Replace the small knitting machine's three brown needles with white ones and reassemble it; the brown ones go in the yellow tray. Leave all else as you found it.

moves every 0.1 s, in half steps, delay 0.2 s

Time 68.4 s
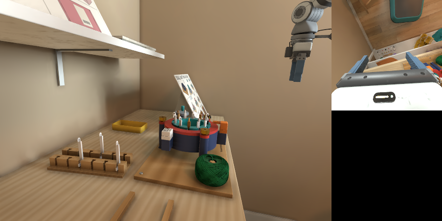C513 R624506418500600501452500412110e649403341

hold
B503500501
B510500504
B520500508
B530500514
B538501519
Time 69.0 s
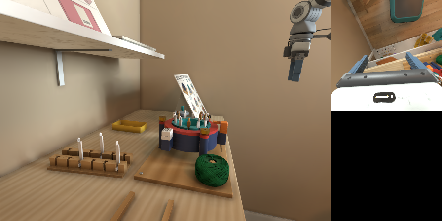C513 R622506419500600501452500412110e648403342

B544501524
R498500499 B549501526
B550502527
B549502528
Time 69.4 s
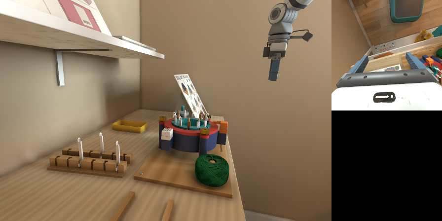C513 R604506425500600501455500411110e634403348

B545502525
B539503521
B530503517
R504500500 B520503510
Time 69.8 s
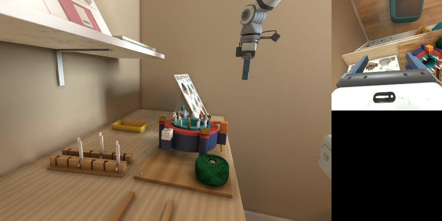C513 R580506431500600500460500408110e614403355

B510504501
R504498500
hold
hold
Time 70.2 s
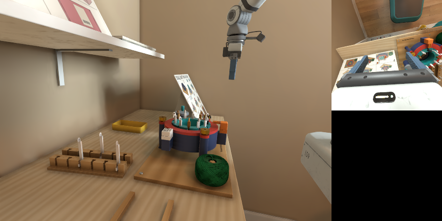C513 R570506432500600500463500407110e604403359

hold
hold
B500500500
hold
